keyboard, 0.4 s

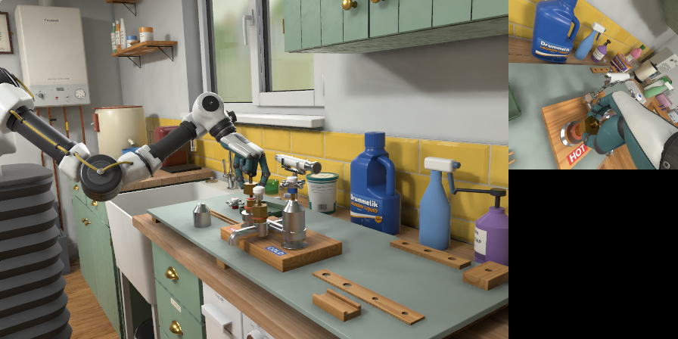R -18 235 1093, 0 100 0, 93 0 -37, 29, tips 16 24 124, 23 68 126, 6 67 125, -10 42 56, -22 42 51. Base. Camera 416, -1 18 98, 100 4 0

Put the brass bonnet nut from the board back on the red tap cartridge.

> d1 f20 q10 x15 thumb -1 0 -1
